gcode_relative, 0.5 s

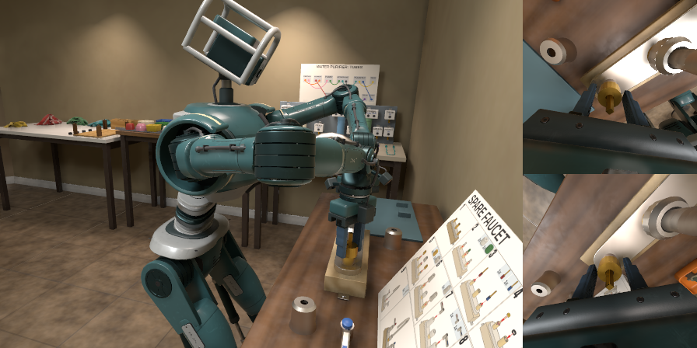R 388 -132 90, 0 -1 -100, 55 83 0, 47. L 390 70 92, 1 0 -100, -76 -65 -1, 47. Base. Camera 410 -904 458, -28 92 -26, 95 30 3

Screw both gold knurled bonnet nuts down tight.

T1 G91 G1 X-0.4 Y-0.2 Z-0.8 A0.2 B0.2 C59.8 S47.1
T2 G91 G1 X-0.2 Y0.0 Z0.5 A-0.5 B-0.2 C59.6 S47.3
